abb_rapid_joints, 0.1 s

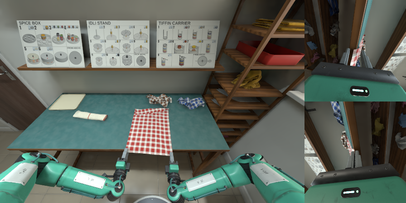R joints 39 31 -115 107 -47 -99 26, 425 -124 780, 98 -5 -21, -21 0 -98, 2. L joints 41 40 -117 109 -52 -89 31, 442 172 778, 98 -5 -20, 20 0 98, 36. Torso joints 709. Base. Head 0 42. Camera 137 0 1507, 74 0 -67, 0 -100 0
T_ROB_R: MoveAbsJ [38.7,30.8,-115.3,107.3,-47.3,-99.1,26.1], vmax, fine, tool0;
T_ROB_R: g_MoveTo 2.0;
T_ROB_L: MoveAbsJ [41.3,39.5,-116.8,108.7,-51.5,-89.1,30.8], vmax, fine, tool0;
T_ROB_L: g_MoveTo 36.0;
Set_torso [708.8];
Set_base [0.0,0.0,0.0];
Set_head [0.0,42.0];

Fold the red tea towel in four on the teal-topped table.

T_ROB_R: g_MoveTo 0.0;
T_ROB_L: MoveAbsJ [41.5,39.5,-116.6,108.5,-51.3,-88.8,30.8], vmax, fine, tool0;
Set_base [0.1,0.1,0.0];
